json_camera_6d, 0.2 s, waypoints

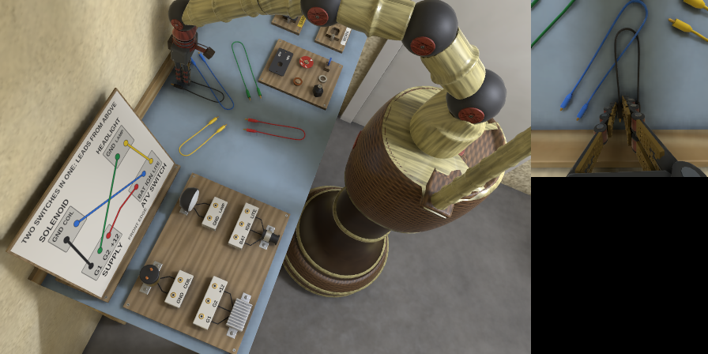R -262 -328 1422, -15 39 91, -32 85 -42, 15. Base. Camera 2127, 15 -39 -91
{"arm": {"position": [-0.262, -0.328, 1.422], "rotation": [0.935, 0.354, 0.004, -0.320, 0.850, -0.417], "gripper": 0.015}, "base": [0.000, 0.000, 0.000]}

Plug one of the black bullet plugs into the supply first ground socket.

{"arm": {"position": [-0.256, -0.326, 1.423], "rotation": [0.936, 0.351, -0.001, -0.320, 0.851, -0.417], "gripper": 0.016}, "base": [0.000, 0.000, 0.000]}
